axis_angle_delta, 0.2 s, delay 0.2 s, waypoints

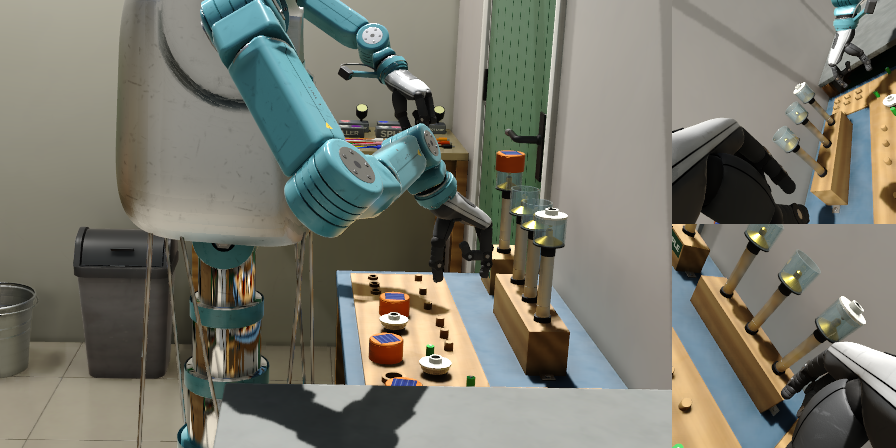R 375 -145 931, 0 0 -100, 94 33 0, 43, tips 15 7 125, 15 86 126, 6 44 74. L 343 293 1064, 17 -20 -97, -60 76 -26, 6, tips 15 -32 124, 16 -62 126, 6 -43 74. Base. Camera 133 -1652 1404, 3 97 -26, 100 -2 3

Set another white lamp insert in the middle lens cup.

right position: -3.0 -1.9 -8.0; rotation: 0.08 -0.02 1.00 3.0; thumb: 0.0 0.0 0.0; index: 0.0 0.0 0.0; middle: 0.0 0.0 0.0
left position: -0.1 0.1 -0.1; gripper: 0.6; thumb: 0.0 0.0 0.0; index: 0.0 0.0 0.0; middle: 0.0 0.0 0.0
base: 0.0 0.0 0.0
